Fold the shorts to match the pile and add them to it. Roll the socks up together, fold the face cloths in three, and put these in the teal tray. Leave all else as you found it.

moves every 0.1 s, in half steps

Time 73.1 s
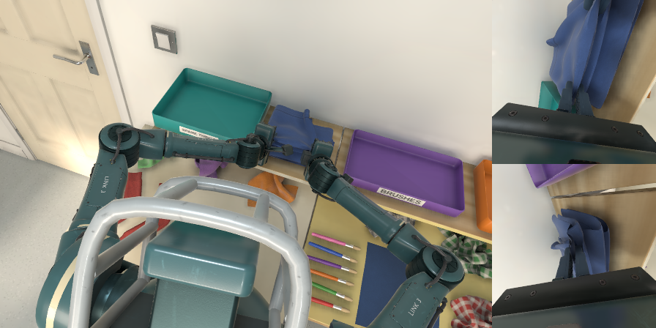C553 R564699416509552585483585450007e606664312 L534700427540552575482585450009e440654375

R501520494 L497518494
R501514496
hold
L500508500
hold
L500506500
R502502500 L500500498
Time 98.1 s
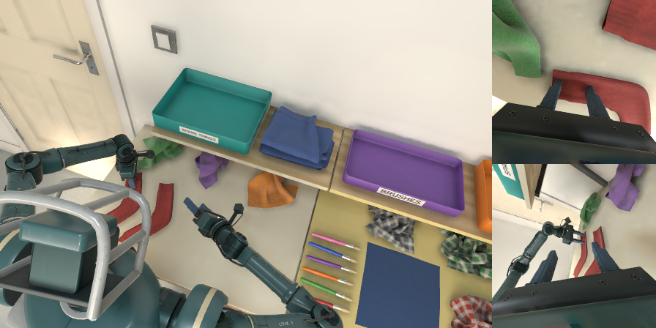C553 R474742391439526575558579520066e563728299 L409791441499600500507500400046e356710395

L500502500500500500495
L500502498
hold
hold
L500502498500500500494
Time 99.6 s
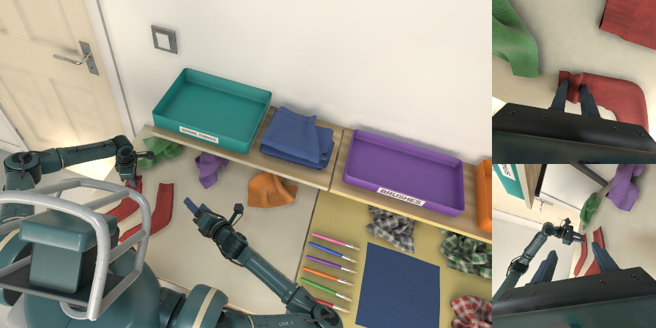C553 R474742391439526575558579520066e563728299 L409791440500600500506500400024e356710395

hold
hold
hold
L500502500500500500497
hold
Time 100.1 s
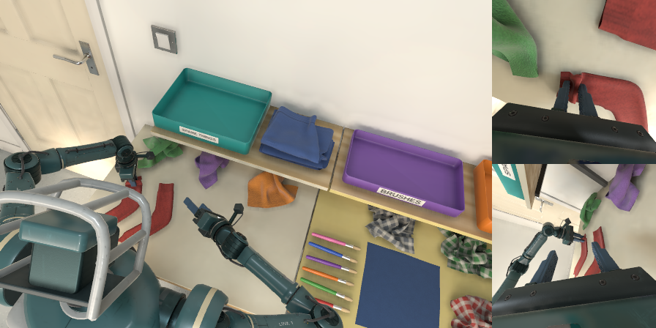C553 R474742391439526575558579520066e563728299 L409791440500600500507500400018e356710395

L500502498500500500497
hold
L500502500500500500497
L500502498
L502502498498500500496
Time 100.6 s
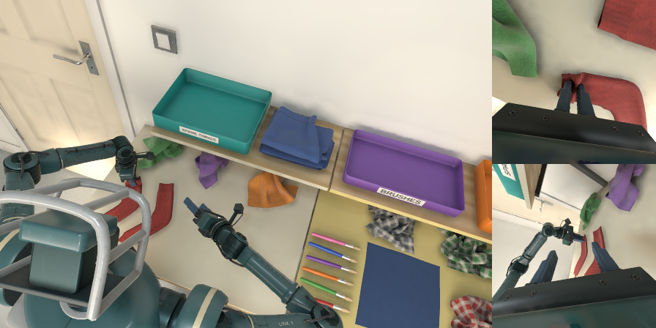C553 R474742391439526575558579520066e563728299 L409791440500600500507500400008e355710395

hold
L502502498500500500497
hold
hold
L500502498
hold
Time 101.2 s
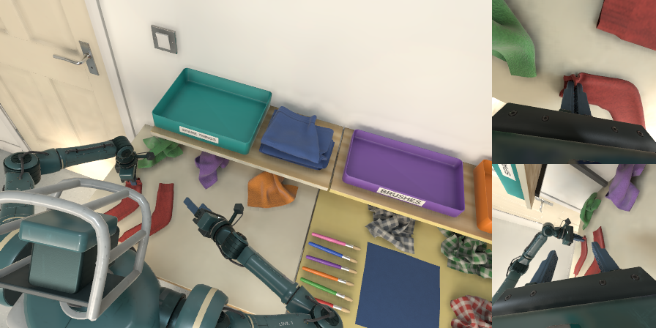C553 R474742391439526575558579520066e563728299 L410791439500600500507500400003e355710395

L500502498500500500490
hold
hold
hold
L498494490
L498486478
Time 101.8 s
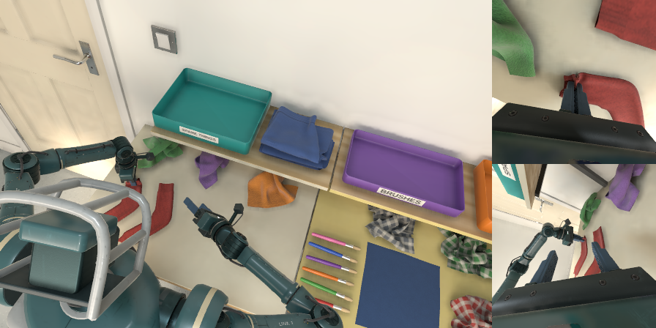C553 R474742391439526575558579519066e563728299 L409791438500600500507500400003e355709394

L499474470
L500466464
L499458460
L499450458
L499446458e474472488
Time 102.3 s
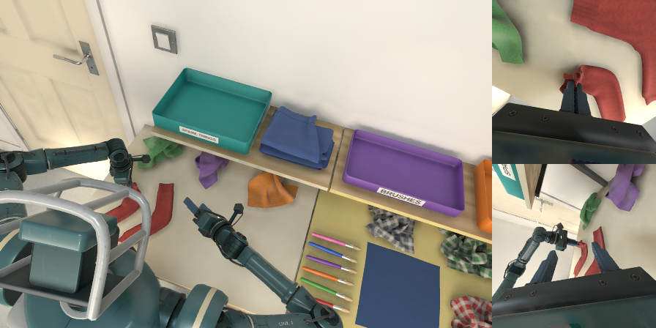C553 R474742391439526575558579520066e563728299 L409781428500600501507501400003e347705391

L500446457e480470491
L501446459
L499446460
L499446460
L501446459
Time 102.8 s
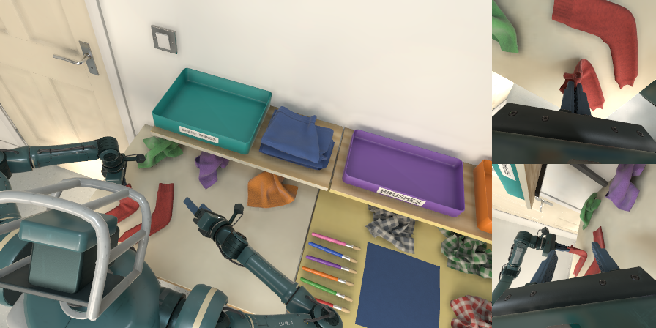C553 R474742391439526575558579520066e563728299 L409766418500600501507501400003e341699388

L501446461
L504444465
L506442466
L507440468498502500500
L507442468
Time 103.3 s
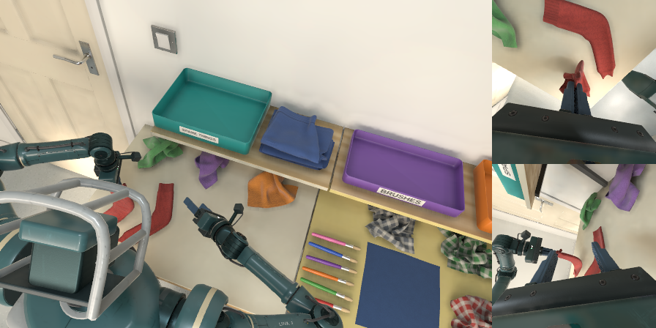C553 R474742391439526575558579520066e563728299 L410751408500600500507500400003e338694386

L509442468
L509440468e502474500
L509440468e502472500
L509442468e506472501
L509442468
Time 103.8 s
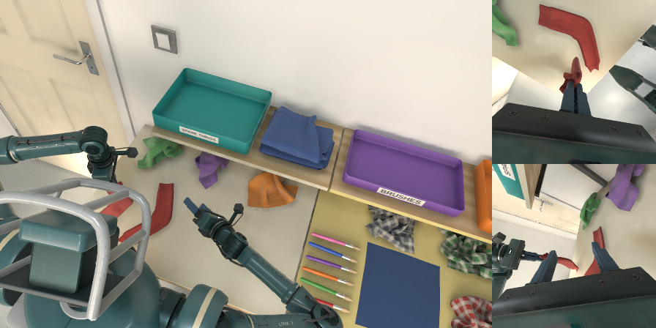C553 R474742391439526575558579520066e563728299 L412735400500600500507500400003e338687386

L507446470
L505452473
L504462479
L503470485
L503484493
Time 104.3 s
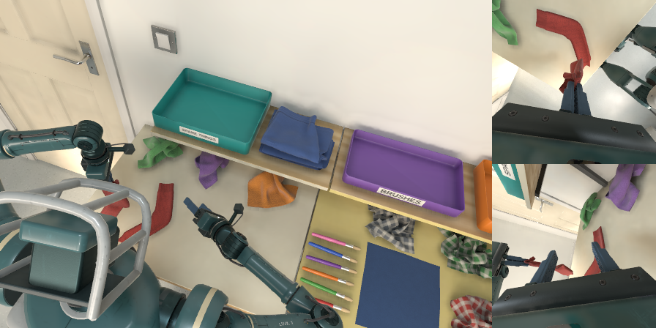C553 R474742391439526575558579520066e563728299 L413723394500600500507500400003e340682386

hold
hold
hold
hold
hold
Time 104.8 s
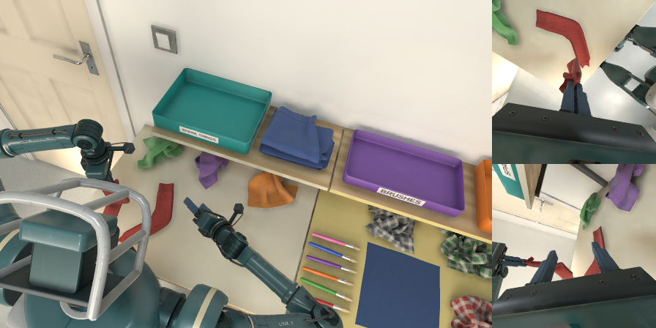C553 R474742391439526575558579519066e563728299 L414723393500600500507500400003e340682386

hold
hold
hold
hold
hold
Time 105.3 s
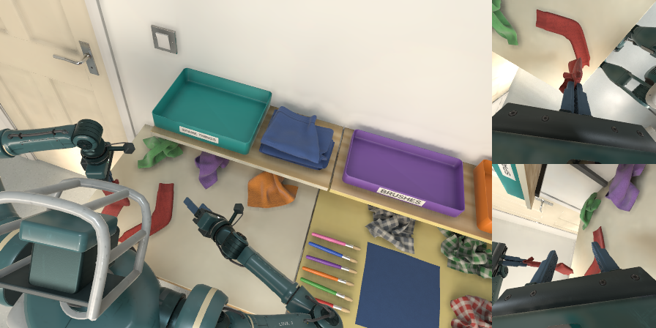C553 R474742391439526575558579519066e563728299 L414723393500600500507500400003e340682386

hold
hold
hold
hold
hold
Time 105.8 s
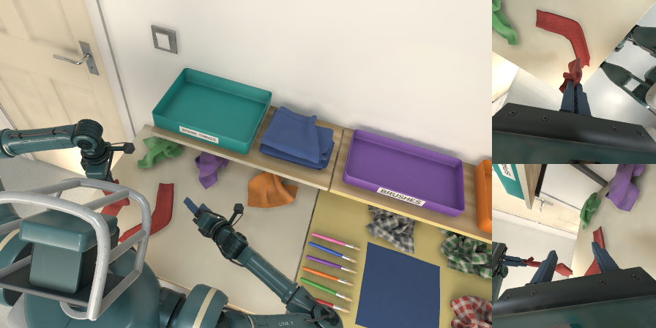C553 R474742391439526575558579519066e563728299 L414723393500600500507500400003e340682386

hold
hold
hold
hold
hold
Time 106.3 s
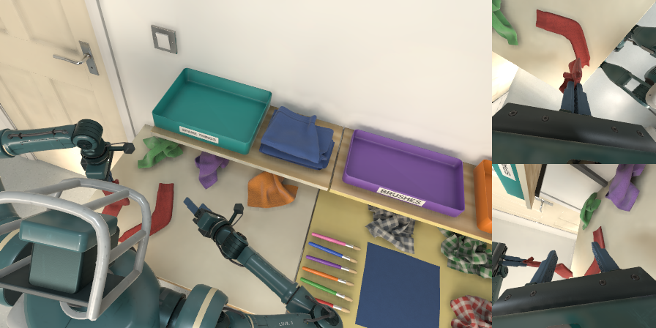C553 R474742391439526575558579519066e563728299 L414723393500600500507500400003e340682386

hold
hold
hold
hold
hold
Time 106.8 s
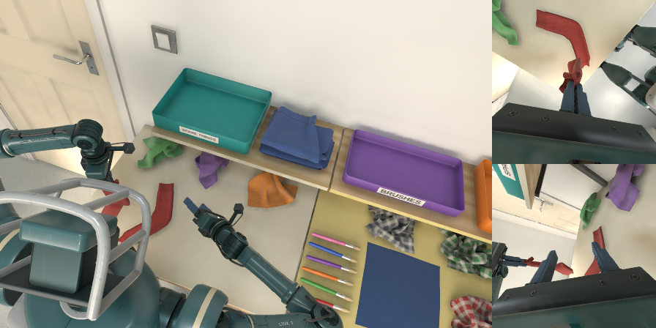C553 R474742391439526575558579519066e563728299 L414723393500600500507500400003e340682386

hold
hold
hold
hold
hold
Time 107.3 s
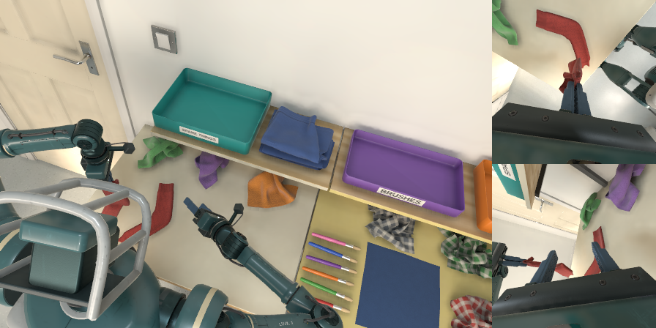C553 R474742391439526575558579519066e563728299 L414723393500600500507500400003e340682386

hold
hold
hold
hold
L507500495
